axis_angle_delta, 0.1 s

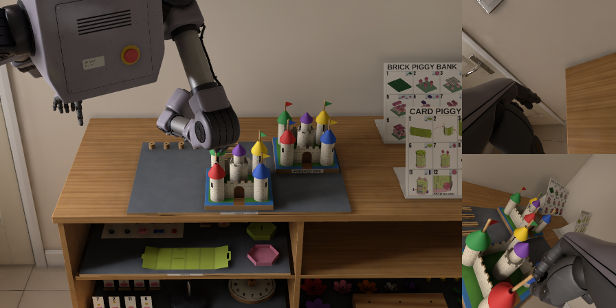R 99 -379 225, -3 -6 -100, -1 -100 7, 0, tips 15 41 124, 21 53 125, 5 53 125, -12 42 56, -28 40 51. L 615 -95 184, 0 0 -100, -100 0 0, 96, tips 15 12 123, 26 -105 124, 5 -106 125, -16 -106 122, -40 -102 103. Base. Camera -1415 455 1251, 74 -43 -52, -51 -86 -1

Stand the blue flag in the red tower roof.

right position: 0.0 0.1 -0.4; rotation: -0.86 0.50 0.00 1.0; thumb: 0.2 1.4 -0.6; index: -0.1 -0.9 -0.4; middle: 0.0 -0.6 -0.2; ring: 0.0 -0.1 0.1; little: 0.0 0.0 0.0
left position: 0.0 0.0 0.0
base: 0.0 0.0 0.0
